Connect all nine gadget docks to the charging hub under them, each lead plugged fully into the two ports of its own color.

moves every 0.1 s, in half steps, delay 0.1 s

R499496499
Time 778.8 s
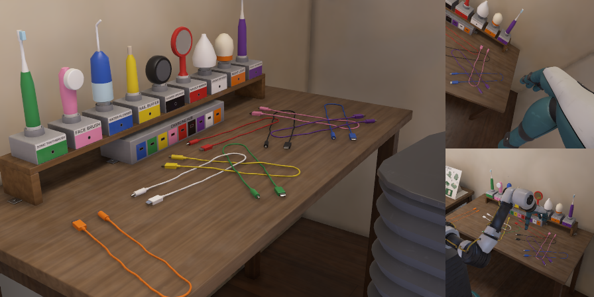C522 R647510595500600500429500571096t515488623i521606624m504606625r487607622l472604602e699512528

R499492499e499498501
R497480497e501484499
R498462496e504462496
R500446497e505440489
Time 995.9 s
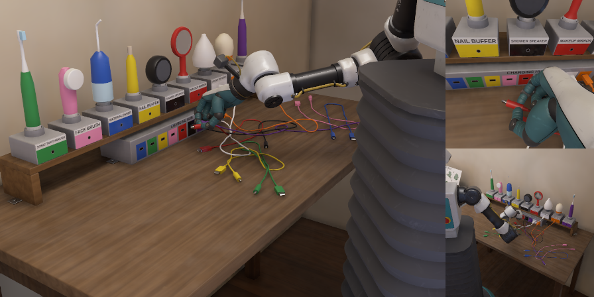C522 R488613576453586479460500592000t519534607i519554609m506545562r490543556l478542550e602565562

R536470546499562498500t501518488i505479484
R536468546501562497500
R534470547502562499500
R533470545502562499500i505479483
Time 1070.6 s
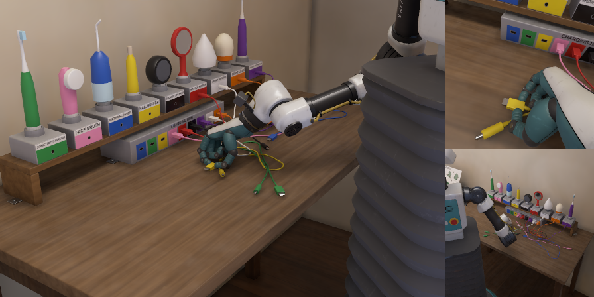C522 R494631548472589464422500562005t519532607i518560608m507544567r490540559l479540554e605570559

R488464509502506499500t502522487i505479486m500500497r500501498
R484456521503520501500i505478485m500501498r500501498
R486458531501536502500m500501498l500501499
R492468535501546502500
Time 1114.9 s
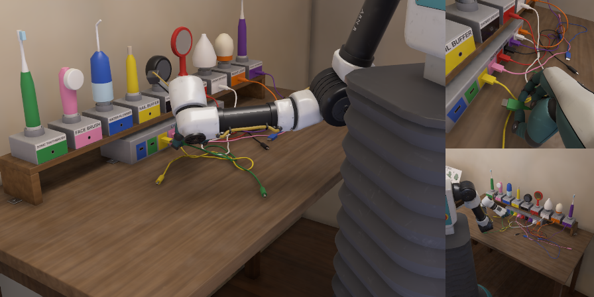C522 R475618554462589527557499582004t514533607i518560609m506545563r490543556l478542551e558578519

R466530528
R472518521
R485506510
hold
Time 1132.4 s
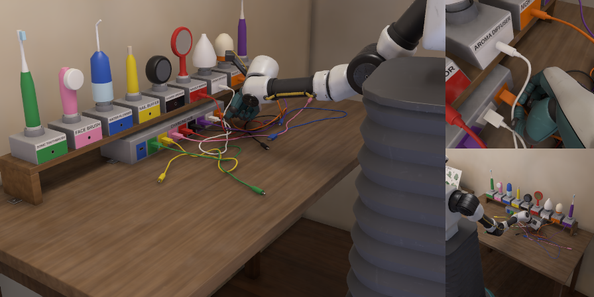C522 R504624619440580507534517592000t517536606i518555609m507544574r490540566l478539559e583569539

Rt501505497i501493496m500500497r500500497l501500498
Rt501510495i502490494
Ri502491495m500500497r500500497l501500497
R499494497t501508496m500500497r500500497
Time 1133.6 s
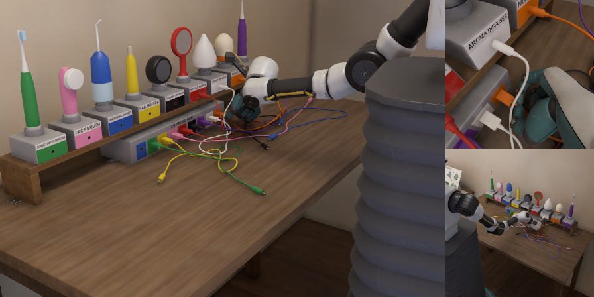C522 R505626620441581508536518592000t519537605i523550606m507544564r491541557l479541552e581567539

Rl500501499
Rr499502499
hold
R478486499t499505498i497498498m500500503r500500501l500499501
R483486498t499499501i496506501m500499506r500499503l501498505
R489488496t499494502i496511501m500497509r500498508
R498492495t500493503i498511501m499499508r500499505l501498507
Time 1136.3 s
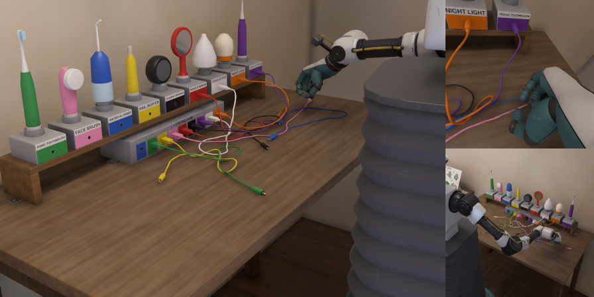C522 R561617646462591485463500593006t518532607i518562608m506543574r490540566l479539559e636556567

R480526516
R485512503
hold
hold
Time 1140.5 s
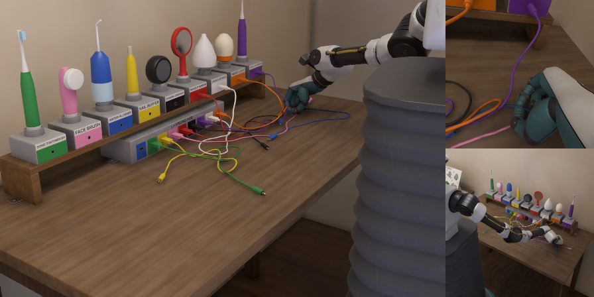C522 R552631650463592483458500591000t518537606i520549607m506543567r490540559l479539553e612558567

R518474508t501512494i502489492m500500497r500501498
R530474512t500507497i501493495m500501498
R534474517m500501498r500501499l500501499
R537474516i501492495
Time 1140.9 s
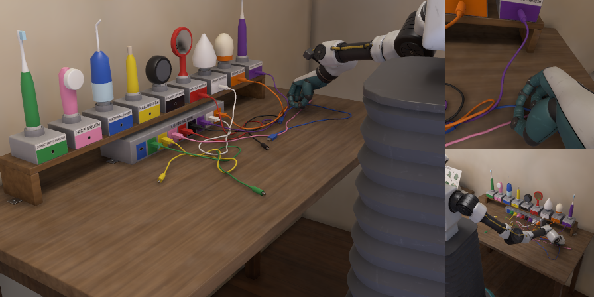C522 R556627652464592483458500591000t518537606i520550608m506544564r490541557l479541551e617557568

R538474514499502502500m500501499r499501499
R542474512r499502499l500501500
R543472510
R546470512
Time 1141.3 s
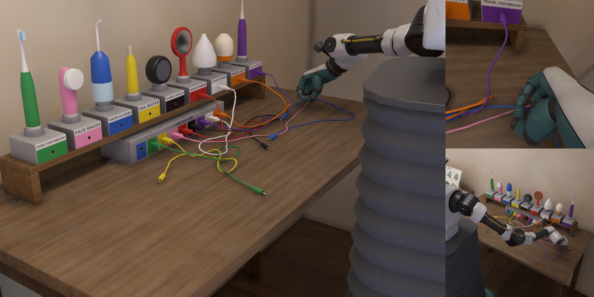C522 R564622656463591483459500591000t518536606i520550608m506545562r490543556l478542551e623554571

R544470511
R545472509
R545472509
R545472509
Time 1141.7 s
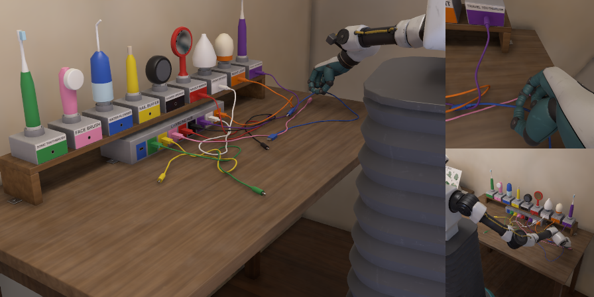C522 R573618659463591483459500591000t518536606i520550608m506545562r490543556l478542551e631550573

R541472509
R536476506
R521484503
hold
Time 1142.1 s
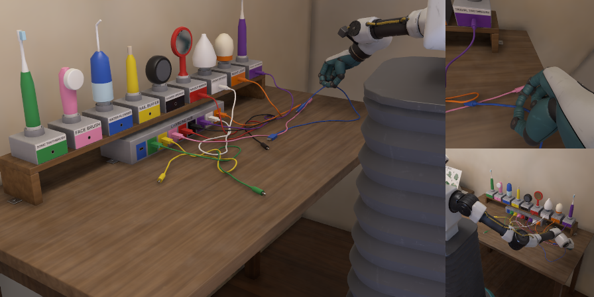C522 R582613661463591483459500591000t518536606i520550608m506545562r490543556l478542551e639544576

hold
hold
hold
hold
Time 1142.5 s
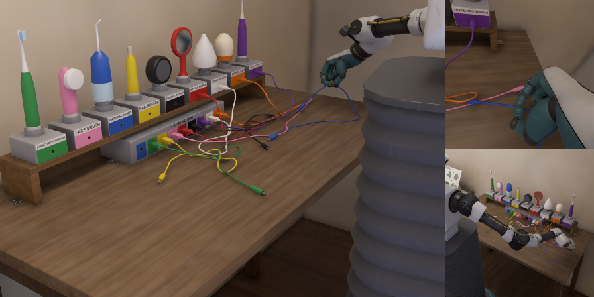C522 R582613661463591483459500591000t518536606i520550608m506545562r490543556l478542551e639544576

R500494496501498498500
R504484497498490495500
R509472500496480491500
R511462501492472489500
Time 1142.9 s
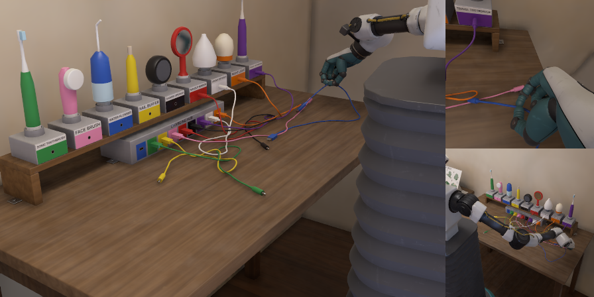C522 R582612661466592481455502589000t518536606i520550608m506545562r490543556l478542551e638544576

R510460499492468486500
R505454496492468486500
R496450491492470486500
R478440481488480489500
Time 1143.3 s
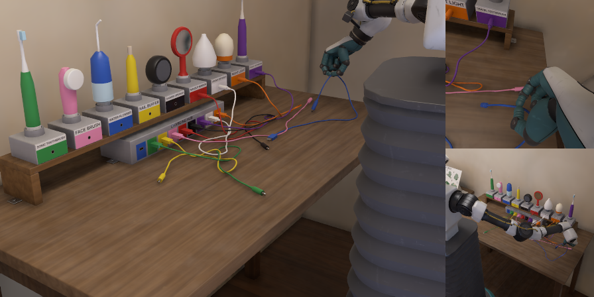C522 R585604662479593469437511577000t518536606i520550608m506545562r490543556l478542551e629539581

R460438469487492490500
R451444457490500494500
R448454446491502495500t501509495i502491493
R446470436494504494500t501511494i502489492
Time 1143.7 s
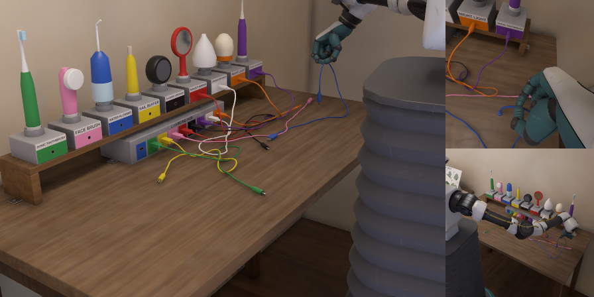C522 R576594656487591461434521572000t518536606i520550608m506545562r490543556l478542551e627536582

R444482428496504495500t501512493i502488491
R442492422497504496500t502514492i503487490
R445492422499504497500t502515491i503486489
R450494417501502498500t502516491i503485488
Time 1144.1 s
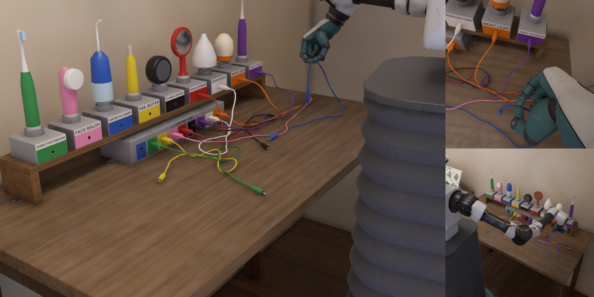C522 R564591640489591460437525573000t518537606i520549608m506545562r490543556l478542551e637539579

R454494417503500502500
R459494413506500506500
R463494413508498507500
R467496411510496508500t501512494i502488492
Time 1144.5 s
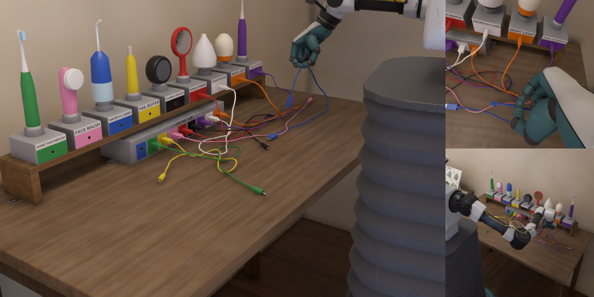C522 R556590625487592463437521574000t518537606i520549608m506545562r490543556l478542551e643539577

R470498410510496510500t502513493i503488491
R472498409509496512500t501509496i502491494
R476500411509494512500t501508496i502492494
R482502417509492509500t501509496i502491494
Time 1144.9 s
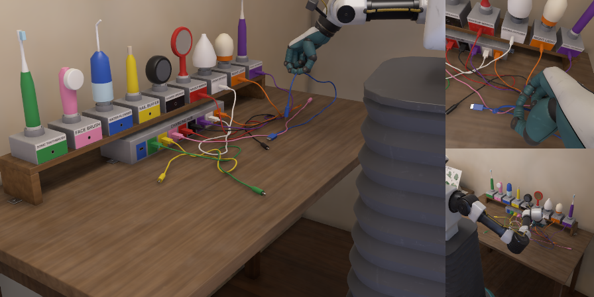C522 R550590607482593469433512574000t518537606i519550608m506545562r490543556l478542551e650539574

R486504419507492508500t501508496i502492494
R488506423505492507500
R492506424503492506500
R494508428502490505500
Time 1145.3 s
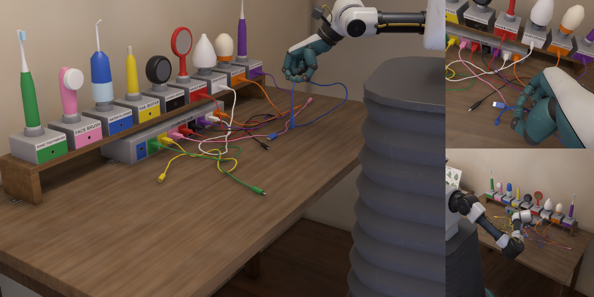C522 R547592590478594473429503570000t518536606i519550608m506545562r490543556l478542551e655548565

R495508431502490505500
R495508438502490505500
R497506448500492504500
R497502469
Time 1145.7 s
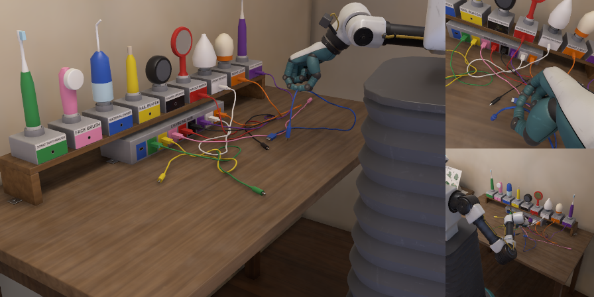C522 R547594579476593472424500565000t518536606i519550608m506545562r490543556l478542551e656555558

R498500487
hold
hold
hold
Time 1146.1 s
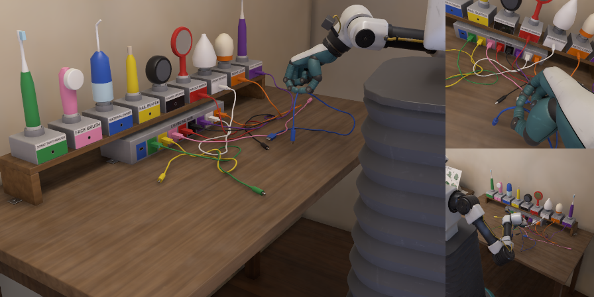C522 R547594576476593472424500565000t518536606i519550608m506545562r490543556l478542551e656558555

hold
R496500500
R496502500
hold
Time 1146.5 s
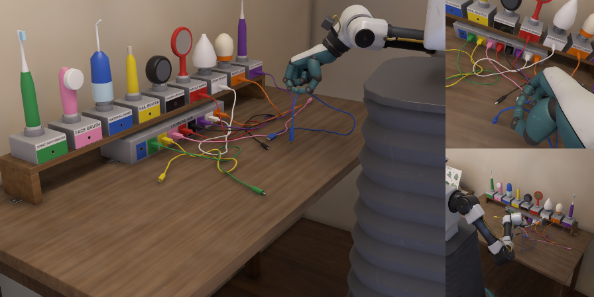C522 R547594576476593471424500565000t518536606i519550608m506545562r490543556l478542551e655558554

hold
hold
hold
hold
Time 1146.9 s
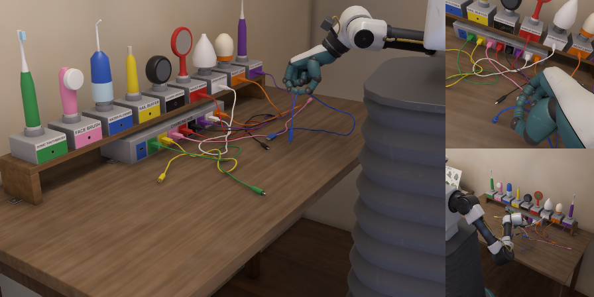C522 R547595576476593471424500565000t518536606i519550608m506545562r490543556l478542551e655558554

R507510488499498502500
R514524478498496503500
R523534483495494504500
R529538498496494503500
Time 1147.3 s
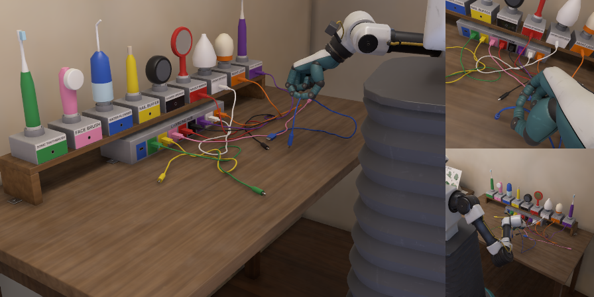C522 R549598574475592470423500563000t518536606i519550608m506545562r490543556l478542551e658558553

R533538518
R531536531499498502500
R531538535
R529542534500498500500
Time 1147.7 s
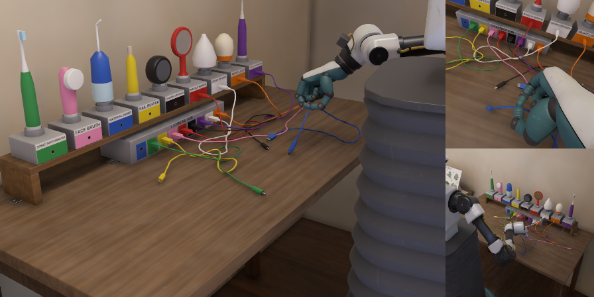C522 R556607579475591468421500561000t518536606i519550608m506545562r490543556l478542551e664548558

R526546531
R523548529
R520550525
R515550522
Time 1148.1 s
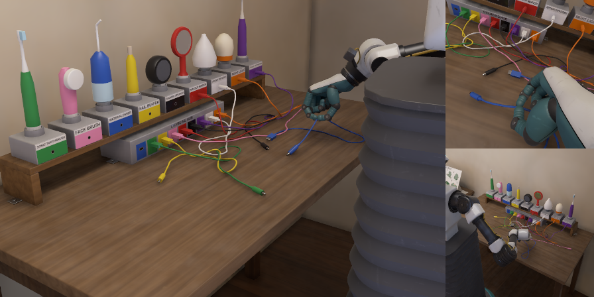C522 R561616585475591467420500561000t518536606i519550608m506545562r490543556l478542551e665548557

R512550516
R508544511t501509496i502491494
R505540507t501508496i502492494
R503534506
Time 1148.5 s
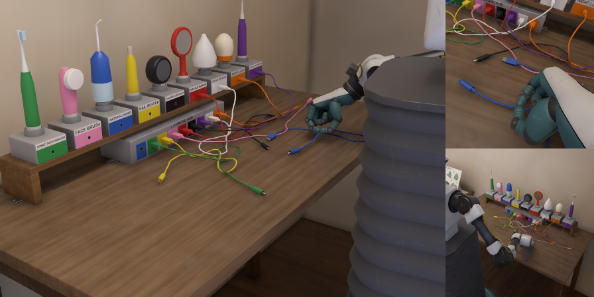C522 R564627588475591467420500561000t518536606i519550608m506545562r490543556l478542551e662556552

Rt501504497i501498496m500500502r500499502l500499501
R500500500t500497500i499509499m500499507r500499503l501498505
R498482499t500491500i498516499m500500507r500497508
R496468500t500489502i498516501m500499509r500499505
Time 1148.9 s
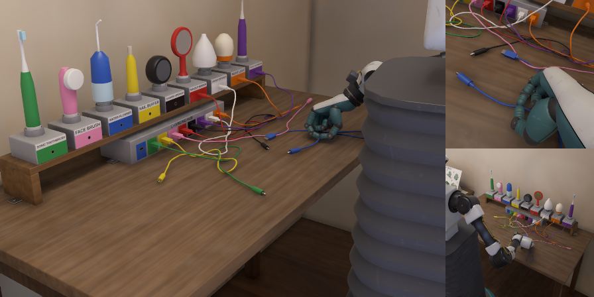C522 R564629589475591468420500561000t518536605i519554607m506544566r490542558l478540554e661557551

R484450507t500492501i499510501
R472436517t500497500m500499504r500500502l500500502
R468440521m500500502
R472454517r500500502
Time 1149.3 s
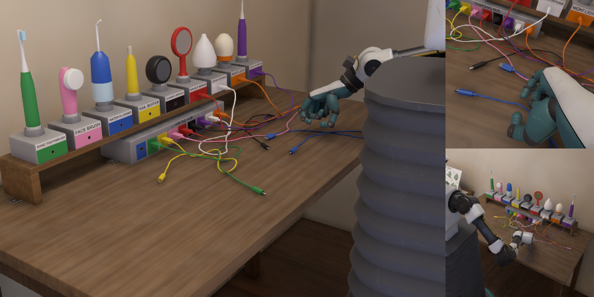C522 R561619591475591468420499561013t518527607i518567608m506543574r490541563l478540557e662552557

R482474508i500499500r500500502l500500502
R492486502
hold
Rl501499501
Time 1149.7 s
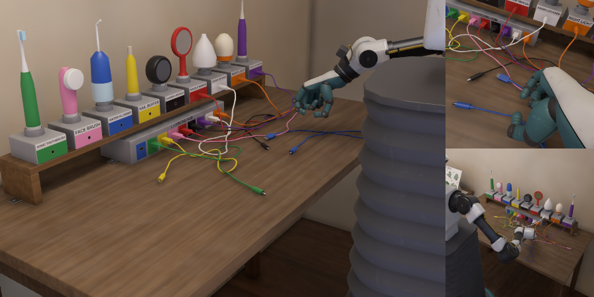C522 R558614593475591468420500561013t518527606i518566608m506544574r490541565l478540559e660549561

hold
hold
R478500506500502500500t499499500i499502500
R457500515499502502500
R432498524496504503500
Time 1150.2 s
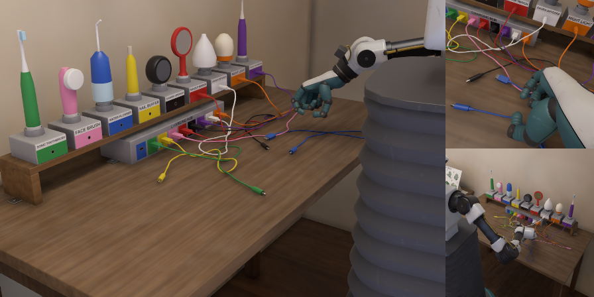C522 R554615595474591468421499561014t517526606i517568608m506544574r490541566l479539560e656554559

R420500529496506503500t500499500
R419510526496506503500
R431522521496504503500
R459530512
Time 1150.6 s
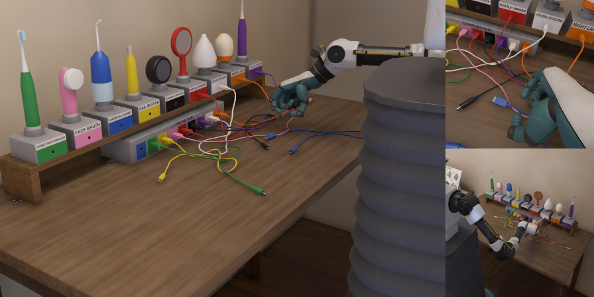C522 R541616600472590466423500564015t517525606i517568608m506544574r490541566l479539560e642564556

R485532503
R501522498
hold
hold
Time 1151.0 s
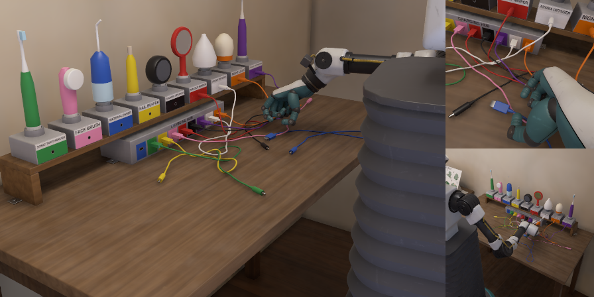C522 R537622601471589465423500564015t517525606i517568608m506544574r490541566l479539560e633569553

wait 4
R501496498
hold
hold
hold
R484504480500502500500
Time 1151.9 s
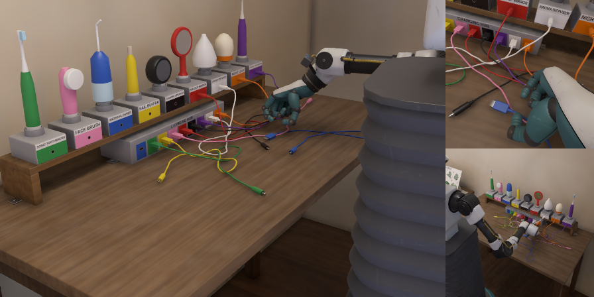C522 R538622601471589465423500564015t517525606i517568608m506544574r490541566l479539560e634569553

R468514462
R462522454
R466528458
R480530475
